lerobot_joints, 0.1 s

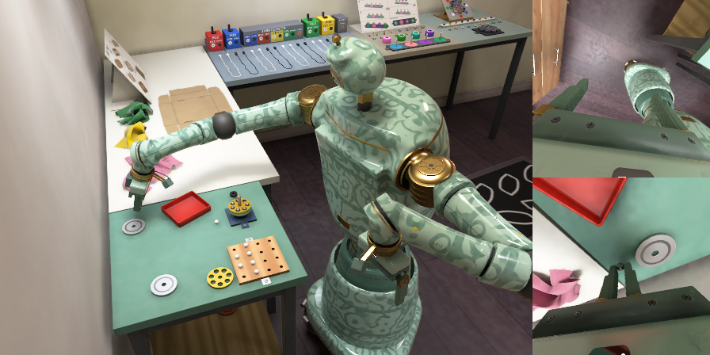R joints 84 37 -60 61 86 -101 -101, 698 -382 39, 27 -15 -95, 50 86 1, 13. L joints 87 84 -58 144 151 -128 107, 313 320 136, -9 0 -100, 0 -100 0, 110. Torso joints 213. Base. Camera 843 780 924, -38 -71 -59, -87 50 -4
{"right_j1.pos": 84.0, "right_j2.pos": 37.5, "right_j3.pos": -60.2, "right_j4.pos": 60.5, "right_j5.pos": 85.8, "right_j6.pos": -101.3, "right_j7.pos": -100.8, "right_grip.pos": 12, "left_j1.pos": 86.6, "left_j2.pos": 84.4, "left_j3.pos": -58.3, "left_j4.pos": 143.8, "left_j5.pos": 150.9, "left_j6.pos": -128.0, "left_j7.pos": 106.5, "left_grip.pos": 100, "t1.pos": 213.4, "forward.pos": 0.0, "left.pos": 0.0, "turn_left.pos": 0.0}

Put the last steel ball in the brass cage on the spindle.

{"right_j1.pos": 88.5, "right_j2.pos": 38.0, "right_j3.pos": -59.0, "right_j4.pos": 61.8, "right_j5.pos": 92.4, "right_j6.pos": -110.5, "right_j7.pos": -94.7, "right_grip.pos": 10, "left_j1.pos": 86.6, "left_j2.pos": 84.4, "left_j3.pos": -58.3, "left_j4.pos": 143.8, "left_j5.pos": 150.9, "left_j6.pos": -128.0, "left_j7.pos": 106.5, "left_grip.pos": 100, "t1.pos": 213.5, "forward.pos": 0.0, "left.pos": 0.0, "turn_left.pos": 0.0}
